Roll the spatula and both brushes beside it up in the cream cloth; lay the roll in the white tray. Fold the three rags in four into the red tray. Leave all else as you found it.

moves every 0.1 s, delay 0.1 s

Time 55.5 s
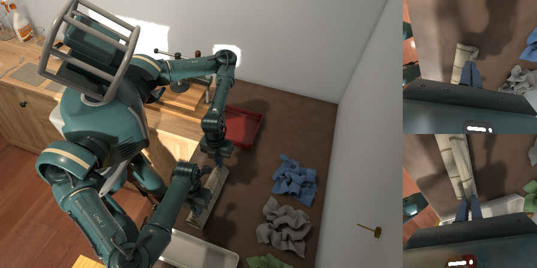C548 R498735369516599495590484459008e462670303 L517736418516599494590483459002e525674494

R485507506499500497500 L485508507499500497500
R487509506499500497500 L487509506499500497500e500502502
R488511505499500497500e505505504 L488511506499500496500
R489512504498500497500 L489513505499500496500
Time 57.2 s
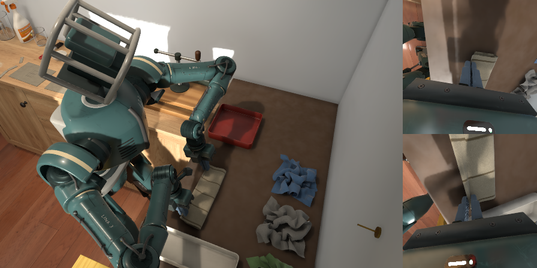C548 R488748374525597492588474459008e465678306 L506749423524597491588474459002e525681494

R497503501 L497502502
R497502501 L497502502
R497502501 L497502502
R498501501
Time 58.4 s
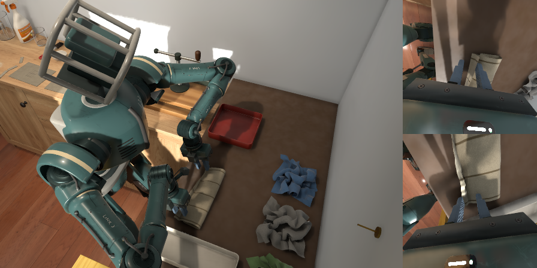C548 R484748375524597492588474459036e466680307 L503750424524597492588474459036e524683494

R498493501 L497493500
R498487501 L498487501
R498485500 L498484501
R498486500 L497485501
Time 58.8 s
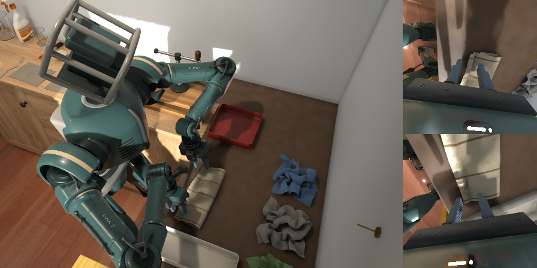C548 R483745376524597492588474459036e466677306 L502746425524597491588474460036e525680494

R499491500 L499491500
hold
L500500500
hold
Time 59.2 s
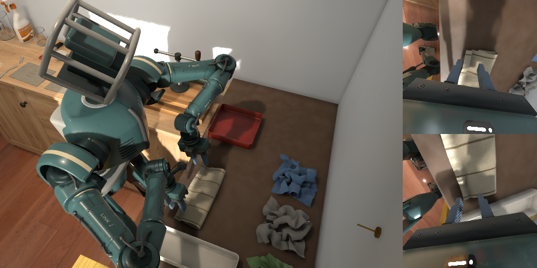C548 R483741376524597492588474459036e466676306 L501743425524597492588474460036e525679494

hold
hold
R501498501500500501504 L508496504500500501500
R503496501500500502507 L516491507500500502500
R507495502501500503500 L520489509501500503500
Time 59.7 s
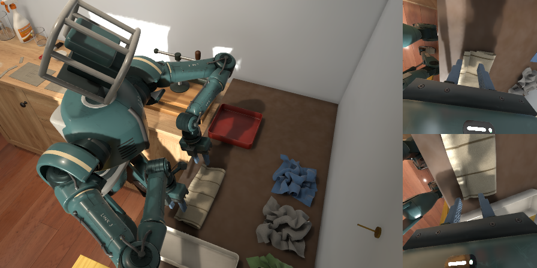C548 R484740376522597492588476459043e466675307 L506740427522597492588476459036e523677498

R508495503501500503505 L521490510501500503500
R510496505501500503500 L524490510501499503500
R512497507501500503504 L526490510501499504497
R514497509501500503500 L527491510501499504500e493491514
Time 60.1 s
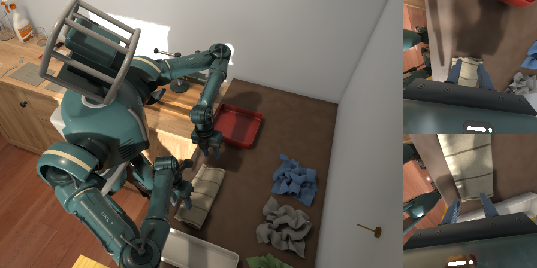C548 R488739378518598493589481459052e468674308 L515737430518598493590481460033e520673507

R516498510501499504505 L529492510502499503500
R517500511501500504500 L530493509502500503500
R517501513502500504505 L530493508501500504500
R518502514502500503500 L530493507501499504500
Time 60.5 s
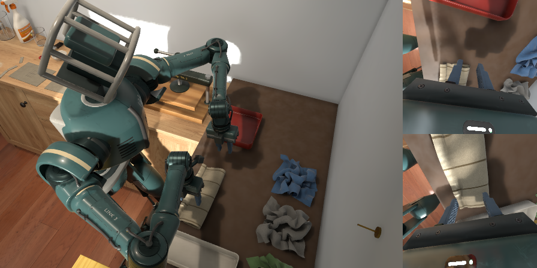C548 R496739384512599496590488459062e472674313 L530733434512599496591487460033e517671511

R518504513501500503506 L530494507501499504500
R517505513501499504500 L530496505501500504500
R517507514501499504505 L530496504502500504497
R515509513502500504500 L529497502502499504500
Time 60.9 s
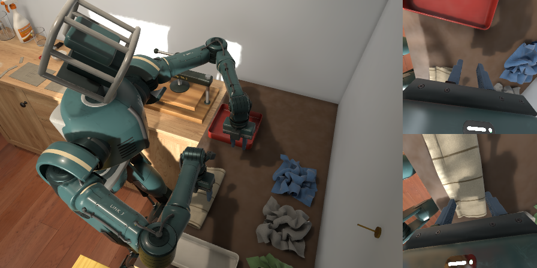C548 R504741389506600497591494460073e477676319 L543731436506600498592494460030e518670509

R513511511502500504505 L528498500501499504500e507496487
R510513509502500504500 L526499498501499504500
R507513507501500503500 L522498496501499503500
R503508504 L512499497
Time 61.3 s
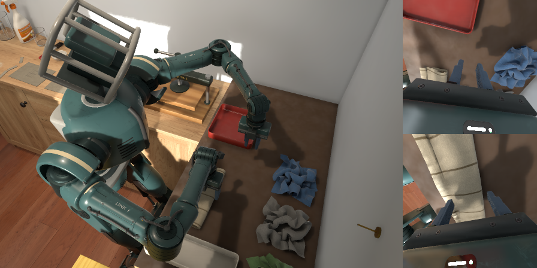C548 R508746393500600500591500459078e479680324 L553731435500600499592500462030e521669503

L504500499
hold
hold
R500505500
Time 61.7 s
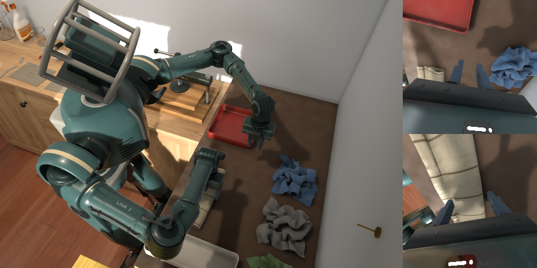C548 R508747393500600500591500459078e480681324 L554731435500600500592500462030e522669502

R500509500
R500511500
R500511500
R500511500
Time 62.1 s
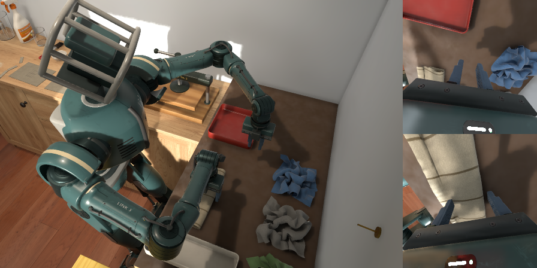C548 R508751393500600500591500459078e479683325 L554731435500600500592500462030e522669502

R500509500
R500506500
hold
hold
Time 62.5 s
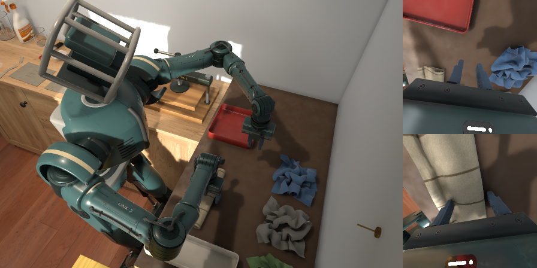C548 R508754393500600500591500459078e479684325 L554731435500600500592500462030e522669503

hold
hold
hold
R500500500500500500493
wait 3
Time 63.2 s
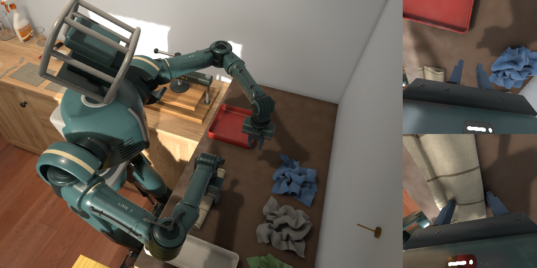C548 R508754393500600500591500459071e479684325 L554731435500600500592500462030e522669503

R500500500500500500494
hold
hold
hold
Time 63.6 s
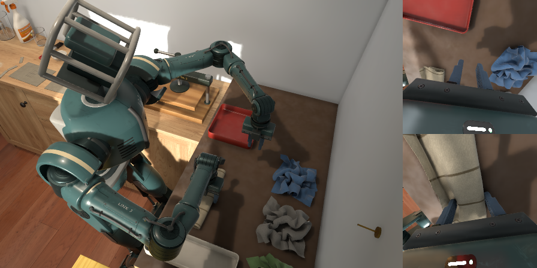C548 R508754393500600500591500459065e479684325 L554731435500600500592500462030e522669503

R500500500500500500493
hold
R500500500500500500497
R500500500500500500490
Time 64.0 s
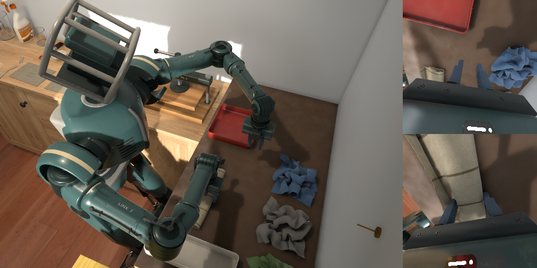C548 R508754393500600500591500459055e479684325 L554731435500600500592500462030e522669503

hold
hold
R500500500500500500493
hold
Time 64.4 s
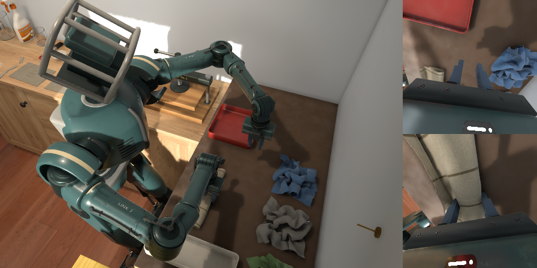C548 R508754393500600500591500459045e479684325 L554731435500600500592500462030e522669503

hold
R500501500500500500503
R500500500500500500493
R500500500500500500490
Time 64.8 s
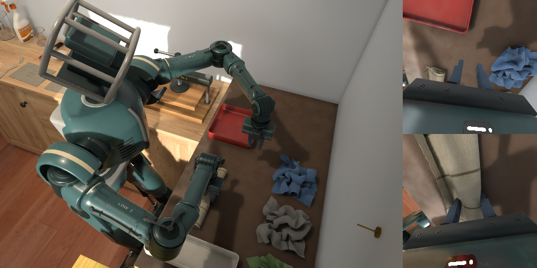C548 R508754393500600500591500459044e479684325 L554731435500600500592500462030e522669503

hold
hold
R500500500500500500493
hold
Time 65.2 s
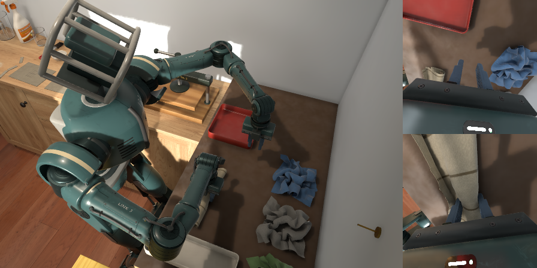C548 R508754393500600500591500459031e479684325 L554731435500600500592500462030e522669503

hold
hold
R500500500500500500490
R500500500500500500490
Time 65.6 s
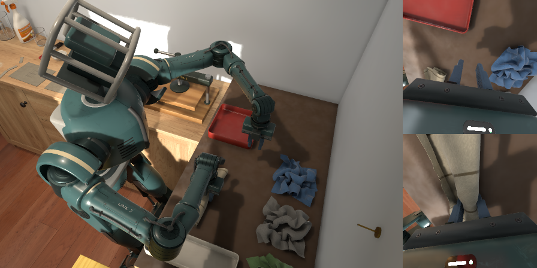C548 R508754393500600500591500459025e479684325 L554731435500600500592500462030e522669503

R500500500500500500490
R500500500500500500490
R500500500500500500490
hold
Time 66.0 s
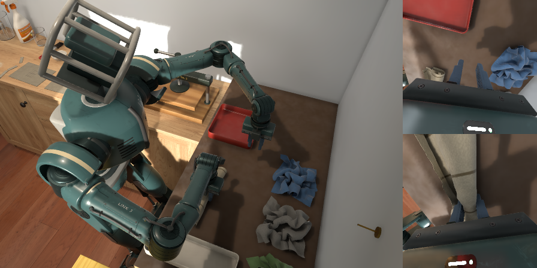C548 R508754393500600500591500459024e479684325 L554731435500600500592500462030e522669503

hold
hold
hold
hold
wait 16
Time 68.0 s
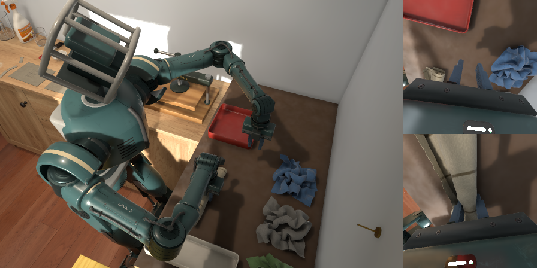C548 R508754393500600500591500459024e479684325 L554731435500600500592500462030e522669503

hold
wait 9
R500495500e500494498
R500490499e501490499
R500487499e500490497
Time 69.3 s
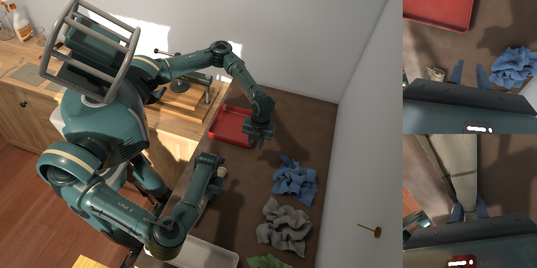C548 R508752393500600500591500459024e480682325 L554731435500600500592500462030e522669503

R500487499e499493496
R500486498
R500485497
R500486496
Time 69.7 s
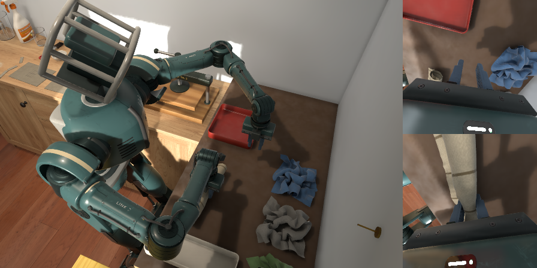C548 R508746392500600500591500459024e479679324 L554731435500600500592500462030e522669503

R499487495
R500488494
R500490493
R499494496
